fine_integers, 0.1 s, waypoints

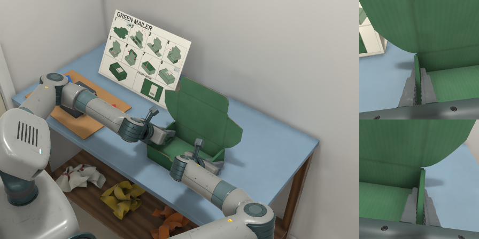R 724 30 23, 79 16 -59, 20 -98 0, 9. L 681 256 37, 76 16 -63, 20 -98 0, 8. Base. Camera -82 -721 1237, 47 57 -67, 77 -64 0
72420,3048,2304,-27152,-2723,-13762,949,68100,25623,3653,-27470,-2697,-13043,812,0,0,0

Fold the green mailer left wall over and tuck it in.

72886,2939,785,-26622,-2673,-14689,888,68440,25897,3543,-27434,-2759,-13083,444,3,-18,-6
